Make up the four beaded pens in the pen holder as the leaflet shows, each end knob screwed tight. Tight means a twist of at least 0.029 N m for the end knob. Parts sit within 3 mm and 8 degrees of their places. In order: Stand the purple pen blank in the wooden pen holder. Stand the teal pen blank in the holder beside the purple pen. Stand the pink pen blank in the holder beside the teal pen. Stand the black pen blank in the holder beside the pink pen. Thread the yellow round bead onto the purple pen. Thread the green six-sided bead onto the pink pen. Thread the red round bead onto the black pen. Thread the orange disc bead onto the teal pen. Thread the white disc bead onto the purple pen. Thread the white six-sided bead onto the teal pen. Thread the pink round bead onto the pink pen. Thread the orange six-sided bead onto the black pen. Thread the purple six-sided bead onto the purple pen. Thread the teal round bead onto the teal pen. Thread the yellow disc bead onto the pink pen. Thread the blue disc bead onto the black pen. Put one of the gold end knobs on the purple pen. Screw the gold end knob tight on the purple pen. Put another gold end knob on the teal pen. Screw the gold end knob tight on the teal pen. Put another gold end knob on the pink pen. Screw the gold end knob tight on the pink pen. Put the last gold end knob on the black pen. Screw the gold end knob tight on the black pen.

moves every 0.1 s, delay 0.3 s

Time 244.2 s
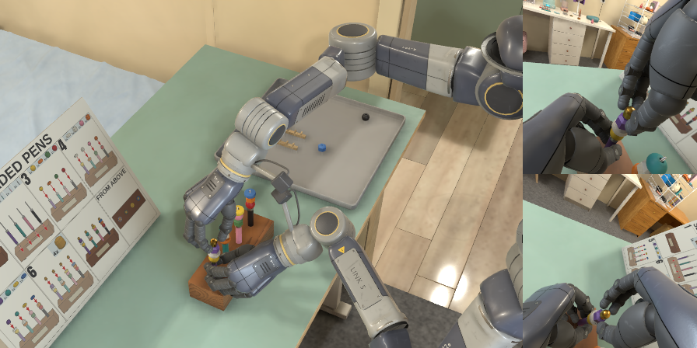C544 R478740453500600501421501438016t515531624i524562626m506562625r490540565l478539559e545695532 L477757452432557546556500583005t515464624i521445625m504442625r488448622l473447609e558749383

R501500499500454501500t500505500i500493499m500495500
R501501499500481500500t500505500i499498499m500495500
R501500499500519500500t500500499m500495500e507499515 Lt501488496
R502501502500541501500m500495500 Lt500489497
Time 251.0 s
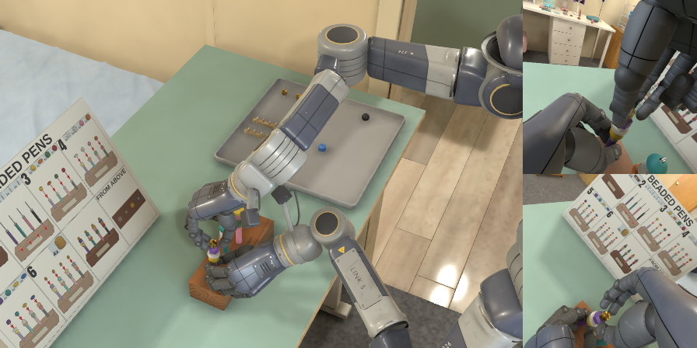C544 R478740452501600501400501507016t514531624i524562626m506561625r490540563l479540557e538688522 L477757452432557546556500583005t515463624i521445625m505442625r488448622l473447609e558749383

R500501500499461500500
R500500500499461500500e500514497
R500500500499460500500
R500500500499458500500t500506500i500494500m500496501
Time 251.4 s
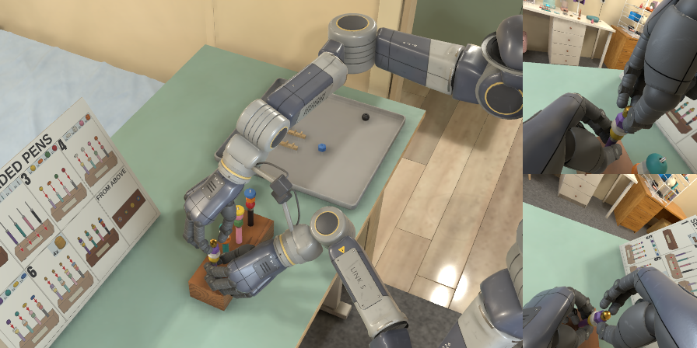C544 R478739453501600501418502442016t515531624i524562626m506562625r490540565l478539559e544690532 L477756452432557546556500583005t515463624i521445625m505442625r488448622l473447609e558749383

R501501500500455500500
R502501499500464500500i500493500m500495500e487497471
R502501499500499501500t500505499i500493499m500494499
R501500500501532501500t500500499i500498499m500494499
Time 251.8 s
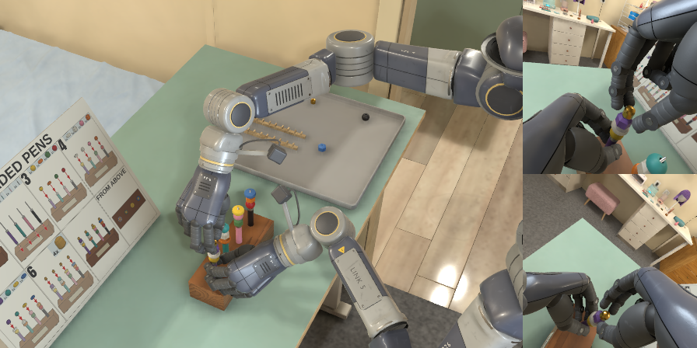C544 R478739453501600501458501409016t515531624i524562626m506562625r490540566l478539560e542697527 L477757452432557546556500583005t515463624i521445625m505442625r488448622l473447609e558749383

R502500502500543500500t501501500i499497499m500499500e512494527
R502500501499542500500t501506499i499496499m500499499r500500499l501500499
R501501500500541500500t501507498i499496499r500501498l501500498 Lt501488496m500507497
R501501499500540500500t501507498r500500497l501500497 Lt501486495i500506498m500508497
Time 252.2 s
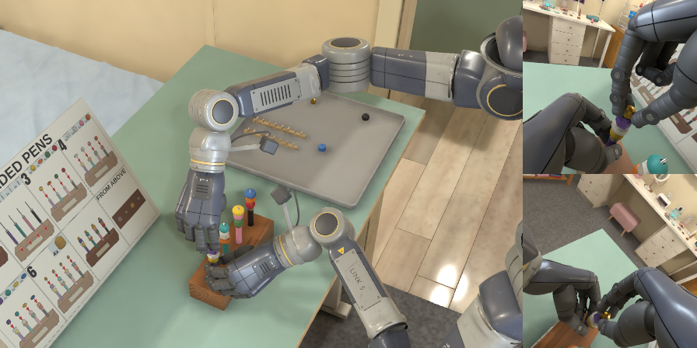C544 R478739452501600501472501404005t514535625i525556626m507556626r490540566l478539560e542697526 L477757452432557546556500583005t515463624i521445625m505442625r488448622l473447609e558749383

R501500499500540500500r500500497 Lt501484494i500507497
R502500499500541500500t502505499r500500497l500500498 Lt501483493i499508497
R501501499500545500500r500501498l500501498 Lt501484494i499508497m500509496
R501501499500548500500 Lt501490497i499505499m500507497
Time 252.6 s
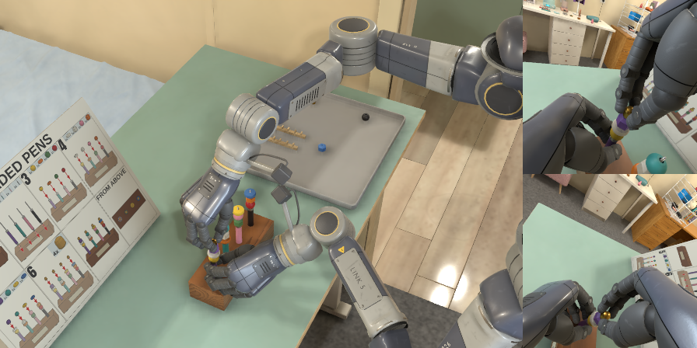C544 R478739453501600501421501438005t514536624i524555626m507556625r490540564l479539558e544691532 L477757452432557546556500583005t515463624i521445625m504442625r488448622l473447609e558749383

R501500499500552500500e483491461 Lt501488496i500506498m500508497
R501500499501555500500 Lt501486495i500507498
R501500499501556500500 Lt501487496i500506498
R501500500500556500500t501504499i499498499e489502443 Lt501488496
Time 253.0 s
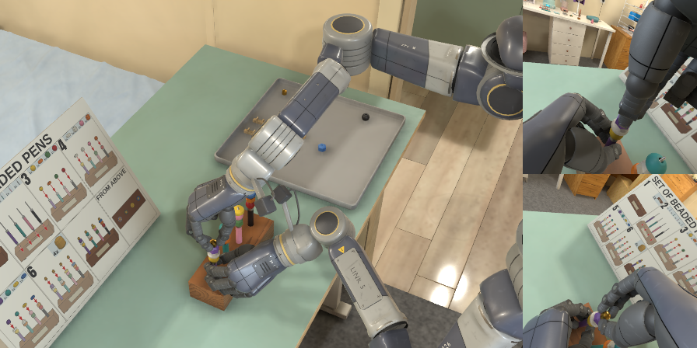C544 R478739453501600499400501499005t514536625i524555626m507556625r490541561l479540555e539686524 L477757452432557546556500583005t515463624i521445625m504442625r488448622l473447609e558749383

R501501500500555500500t501501500i500499500m500499500 Lt501489496i499505498m501507497
R502501500501549499500t500499500i500501500m500501500
R503501500501513499500t500498500i500502500m500503500e500500484 Lt500487495i499506497
R502501500500471500500t500497500i500504500m500504500
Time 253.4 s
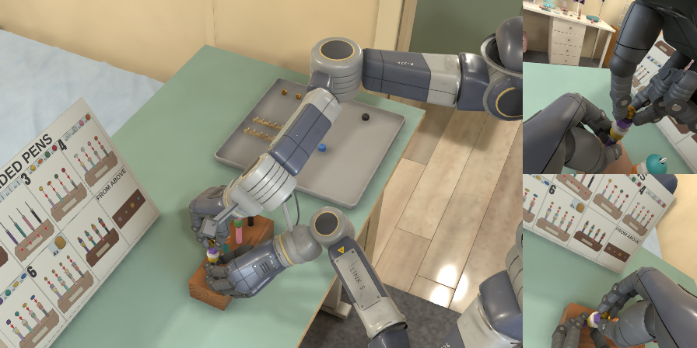C544 R477739452500600499432501573005t514536625i524555626m507556625r490541561l479540555e533686503 L477756452432557546556500583005t515463624i521445625m504442625r488448622l473447609e558749383

R502500503500450500500t500496500i500505500m500505500e503494551 Lt500489496i500504498
R502500503500445500500t501496499i500506500m500504500r500500502l500500502 Lt500487496i500505498
R502501501499444500500t501498500r500499503l500499502e511495554 Lt500488496
R502502499499444499500t501501500r500499504l500499503 Lt501486495i500506498m500508497
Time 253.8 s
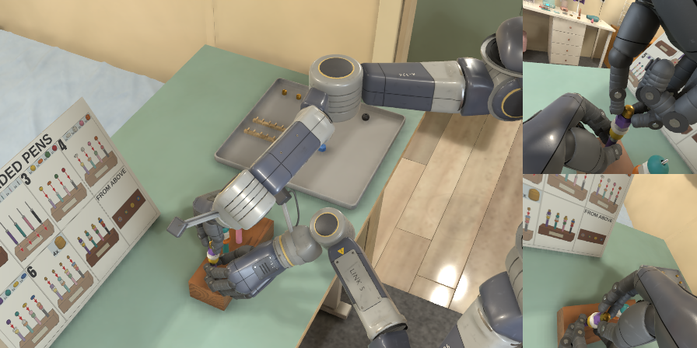C544 R477739452500600500456500590009t514533625i524556626m507558625r490541561l479540555e533687496 L477757452432557546556500583005t516463624i520445625m504442625r488448622l473447609e558749383

R502500499500446500500i499500500r500500502l500499502e517502546 Lt501485494i500507497
R502499500499449501500r500500502l500500502e517502538 Lt500490496i500505498m500507497
R501499500499453500500e514502528 Lt500490497
R501500500499457500500 Lt500488496i499505498m501508497
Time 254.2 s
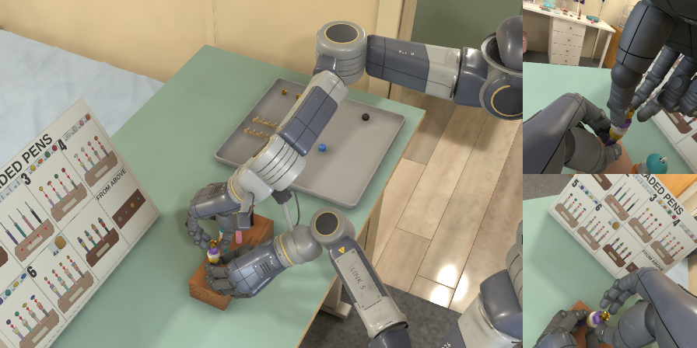C544 R478740453501600500404501529018t515529625i524563626m507562625r490540563l479540557e537685519 L477757452432557546556500583005t515463624i521445625m504442625r488448622l473447609e558749383

R501500500499459501500 Lt501489496
R500499500499460500500 Lt501487496i499506498
R500500500499460500500e498516493 Lt500490497i500504499m500507497
R501501499499460500500t500505500i500496500m500497500
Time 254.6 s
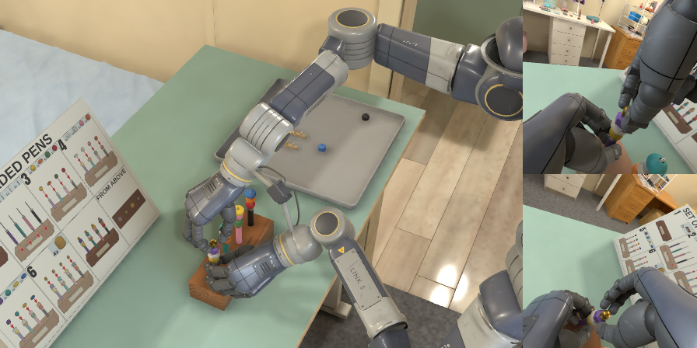C544 R478740453501600501413502451016t515531625i523562626m507562625r490540566l478539559e543687531 L477757452432557546556500583005t515463624i521445625m504442625r488448622l473447609e558750383

R501501499500457501500t500506500i500494500m500495500 Lt501488496i500506498m501508497
R501501500500453501500t500507500i500494500 Lt501485494i499507497m501508496
R501500500500477500500t500506500i500493500m500495500e491497481 Lt501483494m501509496
R501500499500516500500t500501499i500498499m500495500 Lt500489496i499504498m500507497
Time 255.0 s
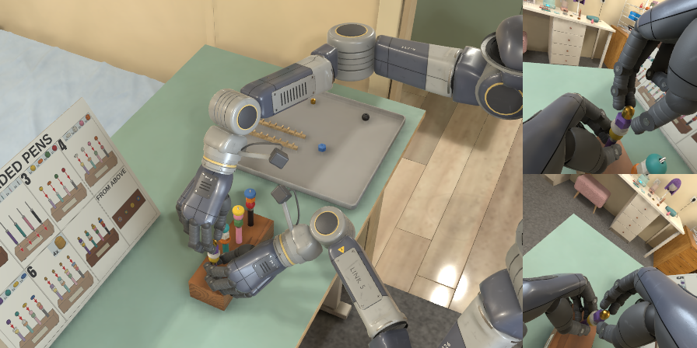C544 R478739453501600501456501410015t515532625i523562626m507562625r490540566l478539559e543694529 L477756452432557546556500583005t515463624i521445625m503442625r488448622l473447609e558749383

R502500501501539501500t500503499i500497499m500499500
R503501502500543501500t501509498i499495498m499498499r500500499l501500499e511489525 Li500504499
R502501501499541500500t501510498m499499499r500500498l501500498 Lt501488496i500505498m501508497
R501501499499540500500r500500497 Lt501486495i500507498
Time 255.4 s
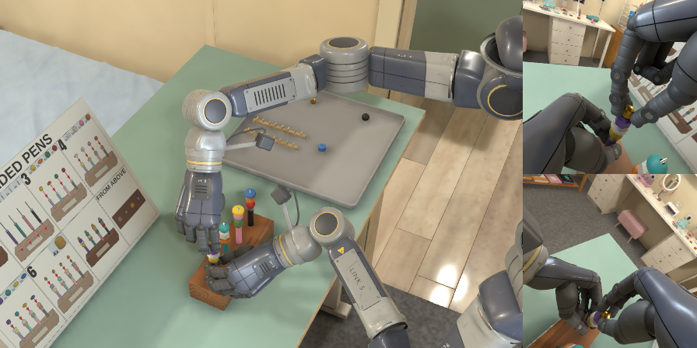C544 R477739452501600501488501401006t515536626i524557627m507557626r490540566l478539559e540695524 L477757452432557546556500583004t515463624i521446625m504442625r488448622l473447609e558749383

R501500498500540500500m500498499l500500498 Lt501484494i499508497m501509496
R501500499500540500500 Lt501485494i499507497m500509496
R501500499500542500500t503507498r500501498l500501498 Lt500490497i499504498m500508497
R501501500500546500500 Lt501489496i500505498
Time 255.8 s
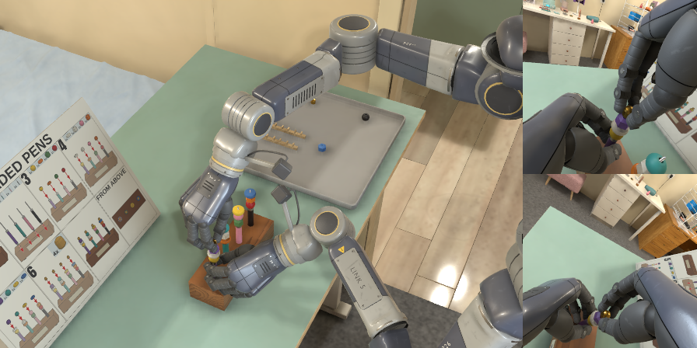C544 R478739453501600500433501426004t514538625i524557626m506557626r490540564l479539558e544690533 L477757452432557546556500583005t515463624i521445625m504441625r488448622l473447609e558749383

R501501500500550500500 Lt501486495i500507497m500509496
R501500499500553500500e482493454 Lt501484494
R501500499501555500500
R501500499501556500500 Lr500503499
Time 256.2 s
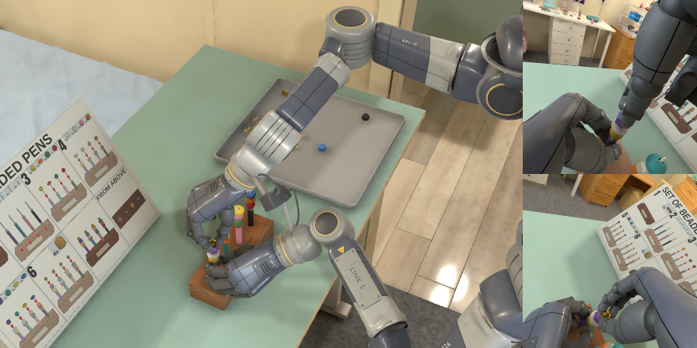C544 R478739453501600500402501479004t514538625i524557626m506557625r491540562l479540556e540684526 L477757452432557546556500583005t515463624i521445625m504442625r488448622l473447609e558749383

R501501500500556500500t501504499i499497499m500499499e491505441
R501501500500555499500t500501500i500499500m500501500
R502501500500546499500t500499500i500502500m500502500
R503501500500525499500t501498500i500503500m500503500
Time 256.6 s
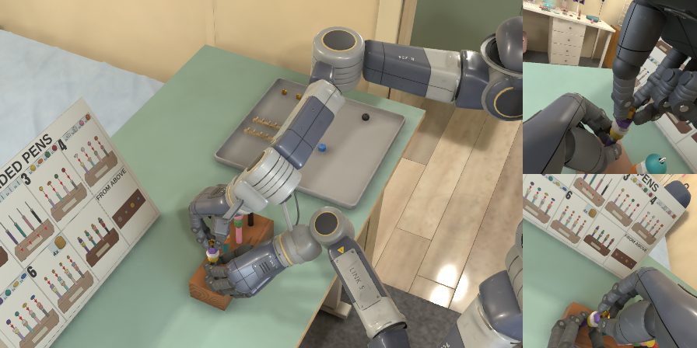C544 R478739452500600499423500564004t514537625i524556626m506556625r491541561l479540555e534684506 L477757452432557546556500583004t515463624i521445624m504442625r487448622l473447609e557749383

Rt501497499i500505500m500504500 Lr501500499
R502501502t501494499i500507500m500507500r500500501l500500501
Rt501495499i500505500m500503501r500500502l500500502
Rt501497499i500502499m500501500r500499503
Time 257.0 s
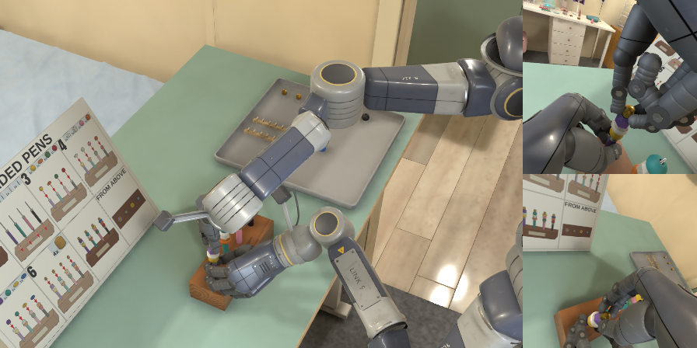C544 R478739452500600499475501597008t513534626i524558626m506558625r491541561l479540555e533686488 L477757452432557546556500583004t516463624i521446624m504442625r487450621l473447609e558749383

Rt501500500r499500502l500500502
R502501501501500500500t501502500r499500502
R503501502501492501500r500500502
R502501501501471501500r500500502l500499501e499493530
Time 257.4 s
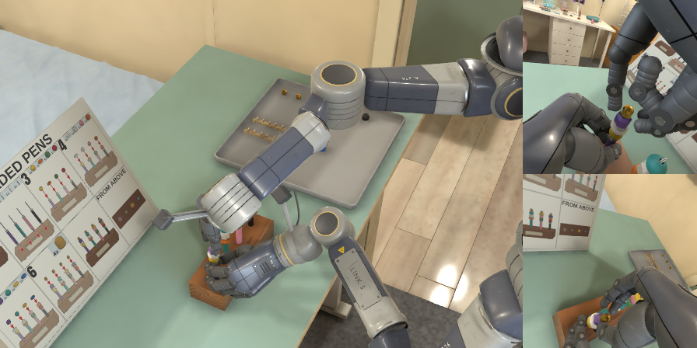C544 R478739452500600499476501597019t514529625i524563626m506563626r491540563l479540557e533686487 L477757452432557546556500583004t516463624i521446624m504442625r488450620l473447609e558749383

R501500501500454500500t500501500
R502500502500447500500e505490554
R502500502500445500500l501500501
R502500501500444500500i499499500e513497553
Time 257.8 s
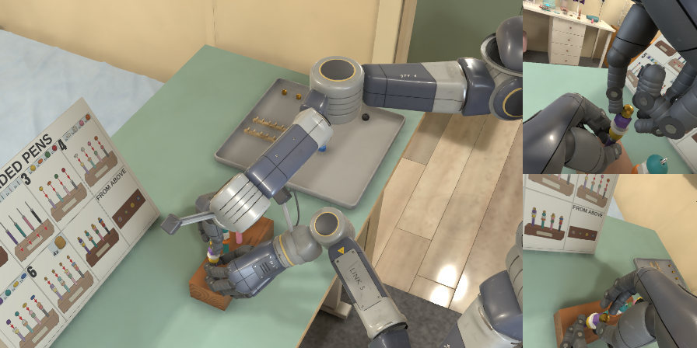C544 R478740452499600500457499590017t515531625i524563625m506562625r490540566l478540558e532685493 L477757452432557546556500583004t516463624i521446624m504442625r488450621l473447609e558749383

R501500500499445500500
R501500500499449500500e517504543
R501500500499453500500e516500533 Le499499500
R501500500499457500500
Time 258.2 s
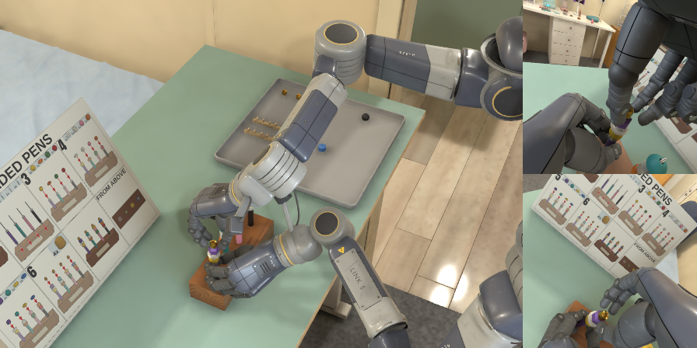C544 R478740453500600501405500531016t515531625i524563625m506562625r490540566l479539559e536682516 L477756452432557546556500583004t515463624i521446624m503442625r488449621l473447609e558749383

R500500500499460500500
R500500500499461500500e506516509
R500500500499462500500
R500500500499462500500
